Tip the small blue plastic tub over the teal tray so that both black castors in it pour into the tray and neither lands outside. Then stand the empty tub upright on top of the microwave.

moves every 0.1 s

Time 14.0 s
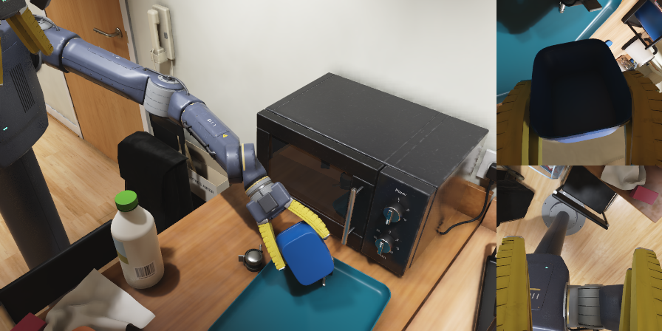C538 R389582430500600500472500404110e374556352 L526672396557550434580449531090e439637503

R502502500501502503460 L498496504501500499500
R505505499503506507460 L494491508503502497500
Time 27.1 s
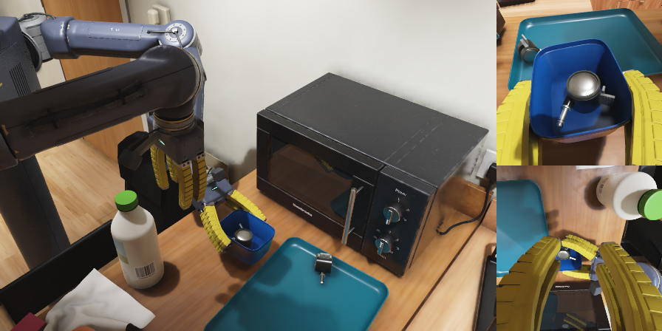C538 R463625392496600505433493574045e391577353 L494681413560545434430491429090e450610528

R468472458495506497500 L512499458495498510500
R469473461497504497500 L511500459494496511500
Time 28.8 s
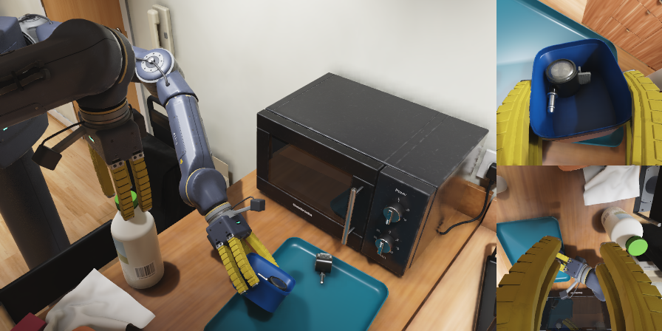C538 R447611373500600500438500578045e369570341 L502681384554550432464441428090e440618498

L504497495488489515500
L505496496488489515500
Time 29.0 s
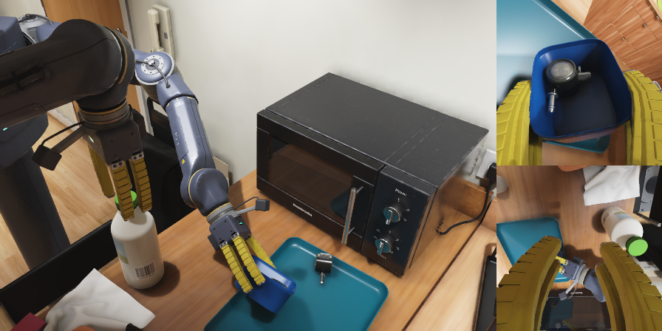C538 R447611373500600500438500578045e369570341 L503680383553550432477431432090e439619497

L506496497488489515500
L507497497489489514500
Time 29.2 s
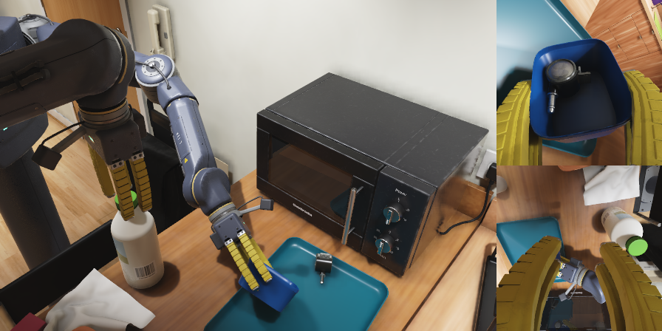C538 R447611373500600500438500578045e369570341 L505679382553550432491423437090e439621497

L507498498489489514500
L506500499489490513500
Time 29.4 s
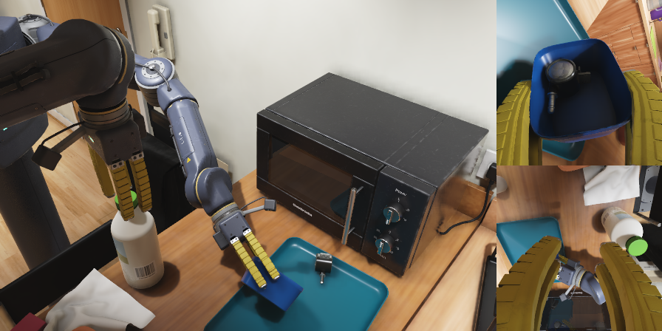C538 R447611373500600500438500578045e369570341 L506679382554550432505418443090e438623496

L507502500490491512500
L507503500491492511500
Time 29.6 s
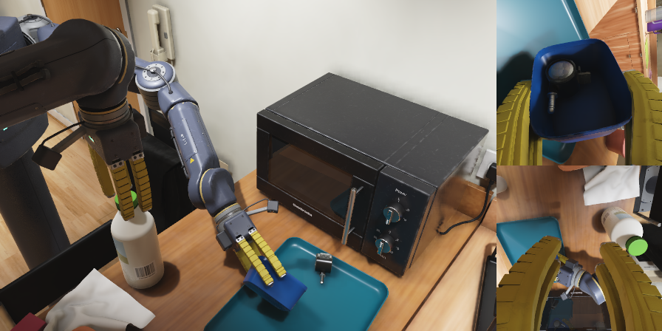C538 R447611373500600500438500578045e369570341 L508680382554550432516415450090e438625496

L507503500491492511500
L507503500492492510500
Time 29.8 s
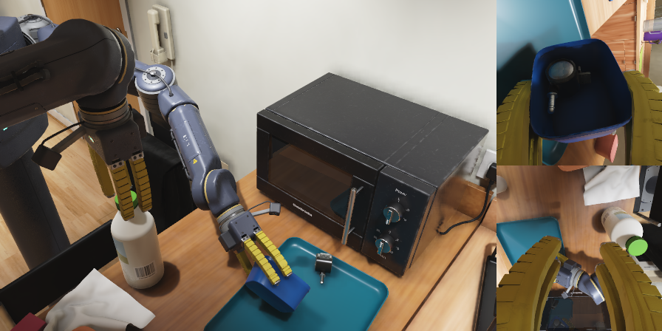C538 R447611373500600500438500578045e369570341 L509681382554550432526413457090e437627495

L506503501492493510500
L506502501493493510500
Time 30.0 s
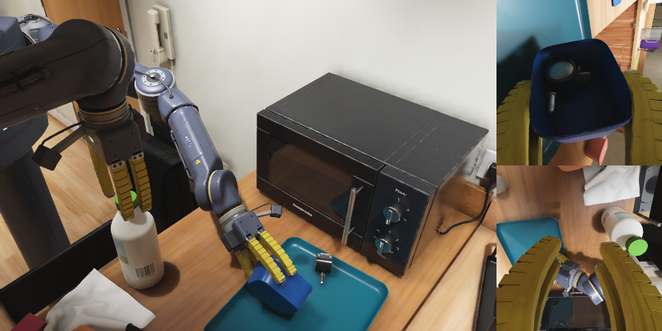C538 R447611373500600500438500578045e369570341 L510681382553550432535414464090e437629495

L507501502493493509500
L506499502493493509500
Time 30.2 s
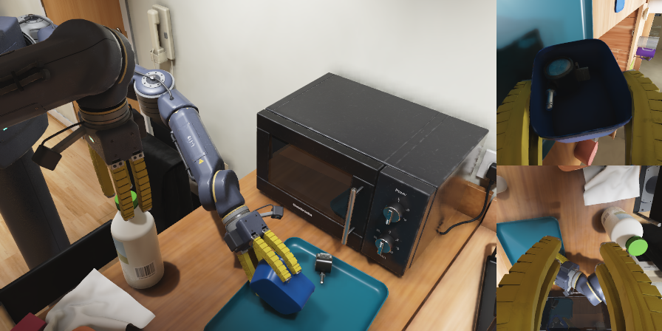C538 R447611373500600500438500578045e369570341 L512681383554550432542414470090e436630494

L507498503493493509500
L507497503493494509500
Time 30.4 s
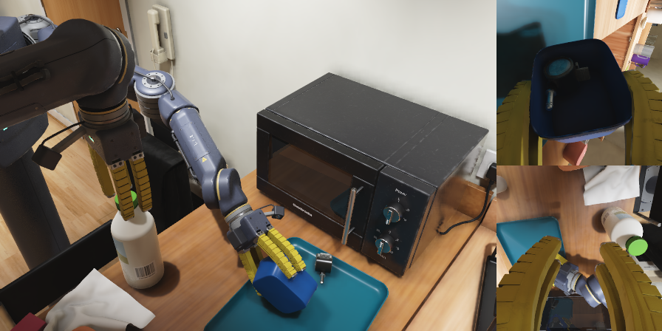C538 R447611373500600500438500578045e369570341 L513681383554550432550416477090e436631494

L506497502492494509500
L506497503492493508500
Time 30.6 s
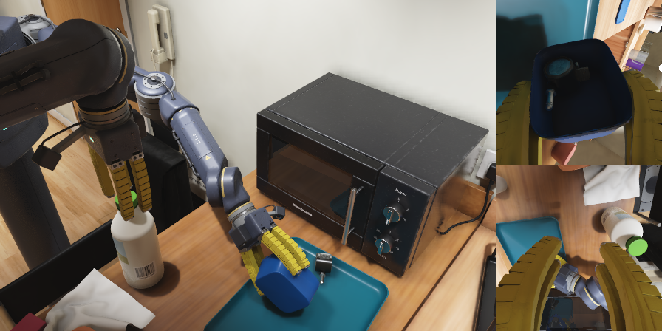C538 R447611373500600500438500578045e369570341 L515680384553550432556419485090e436631494

L506497504492493508500
L506497504492494508500
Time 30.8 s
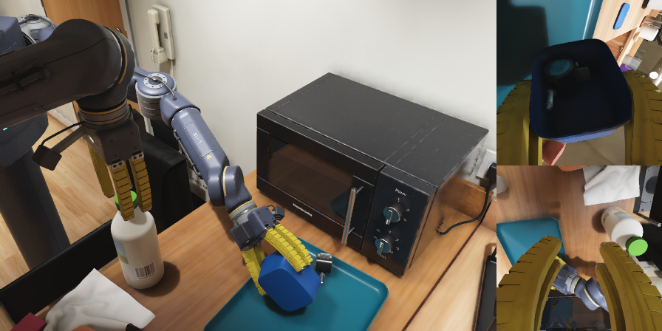C538 R447611373500600500438500578045e369570341 L516680385554549431562422493090e436632495

L506498505491494507500
L505497505491494506500
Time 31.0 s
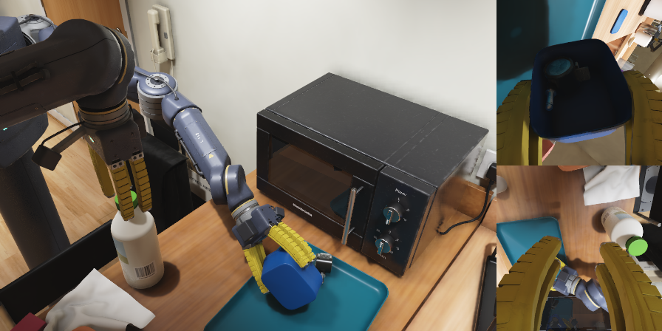C538 R447611373500600500438500578045e369570341 L517679386555547431566425501090e437633496

L504497505491495506500
L504496506490495506500
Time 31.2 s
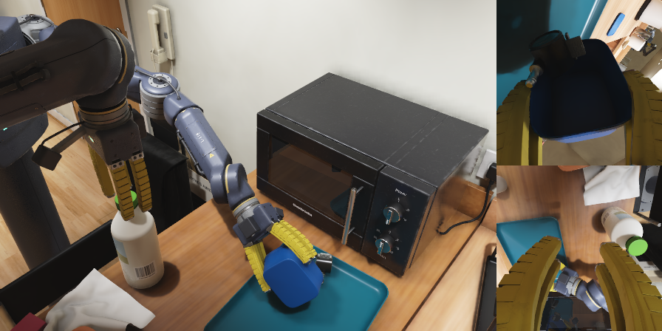C538 R447611373500600500438500578045e369570341 L518678387555545430569428509090e437634498

L505496507490494506500
L504494506490495506500
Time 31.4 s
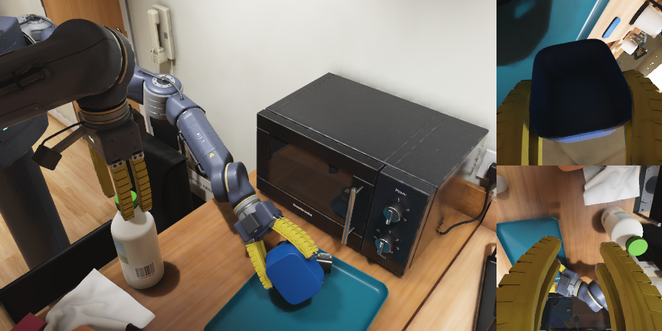C538 R447611373500600500438500578045e369570341 L519677389556542429572433517090e438636501

L504493506490495506500
L503492506490496506500
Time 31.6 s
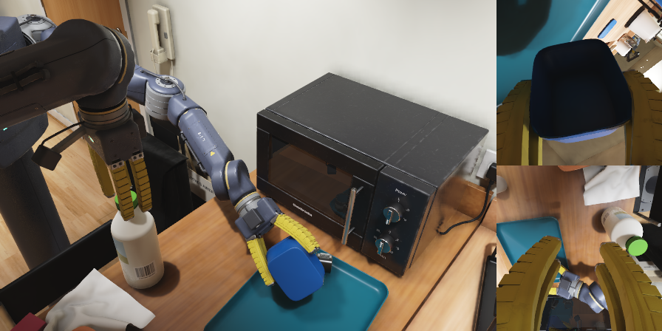C538 R447611373500600500438500578045e369570341 L520676390557539428574438525090e439638503

L504492506490496506500
L504492507490495507500
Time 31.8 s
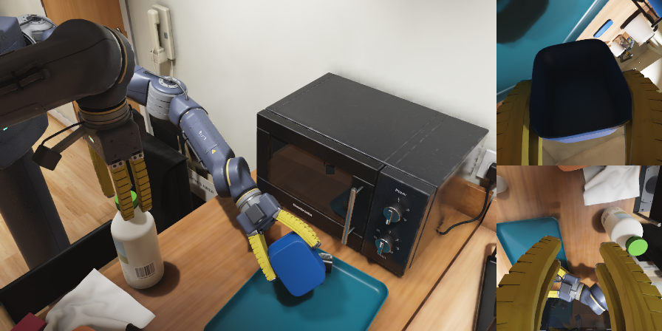C538 R447611373500600500438500578045e369570341 L521674391557537427576444532090e440640506

L504493507489495507500
L504494507489496507500
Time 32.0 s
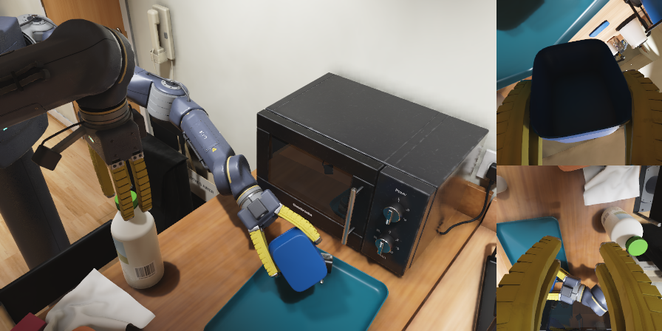C538 R447611373500600500438500578045e369570341 L522672393558534426578451539090e440643508

L504497506490496507500
L503498504493497505500
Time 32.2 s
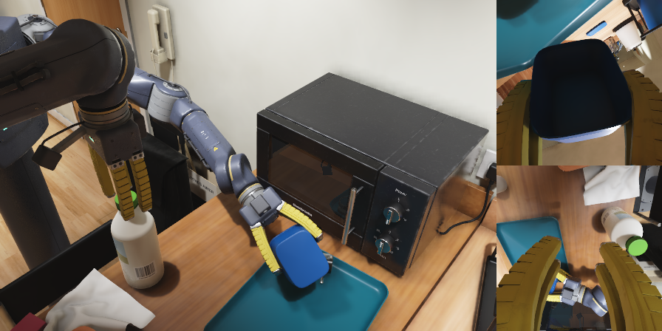C538 R447611373500600500438500578045e369570341 L522672394559532426579458544090e440645509

L502500503495498504500
hold
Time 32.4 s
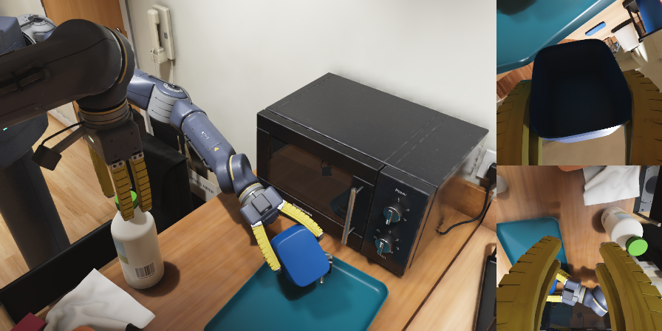C538 R447611373500600500438500578045e369570341 L523672395559531425580462547090e440646510

hold
hold
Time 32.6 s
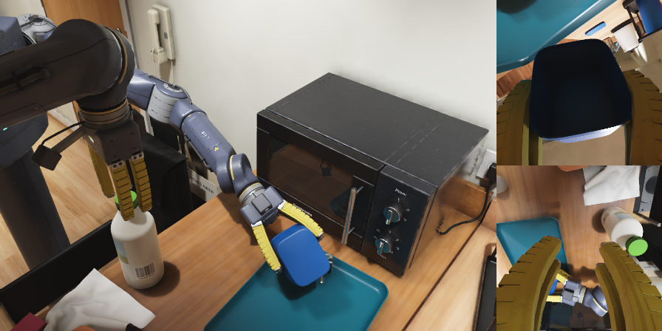C538 R447611373500600500438500578045e369570341 L523672395559531425580462547090e440647510

L501492501501500498500
L502482503504500496500
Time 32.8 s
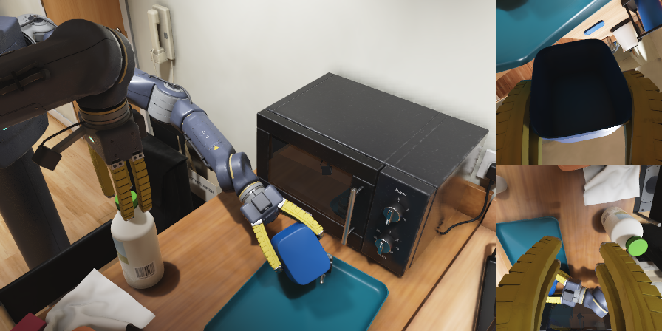C538 R447611373500600500438500578045e369570341 L523669395559531426579459546090e440646510

L503469506510502489500e511476510
L504460509517503482500
